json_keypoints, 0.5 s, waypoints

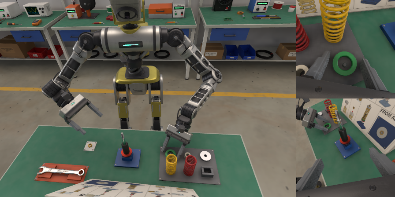R 451 -159 186, 37 71 -60, 89 -46 0, 95. L 505 174 20, 60 -42 -68, -57 -82 0, 63. Base. Camera 917 106 740, -74 -3 -67, 0 100 -5
{"right": {"points": [406.1, -244.4, 257.9, 399.5, -132.8, 185.7, 501.6, -185.8, 186.1]}, "left": {"points": [433.4, 224.3, 102.1, 481.2, 139.8, 20.2, 528.9, 208.1, 20.0]}, "base": [0.0, 0.0, 0.000]}

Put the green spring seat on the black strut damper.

{"right": {"points": [406.3, -244.3, 257.8, 399.6, -132.7, 185.6, 501.7, -185.6, 186.0]}, "left": {"points": [433.3, 224.3, 102.3, 497.1, 162.5, 20.4, 513.0, 185.4, 20.3]}, "base": [-0.1, 0.0, 0.000]}
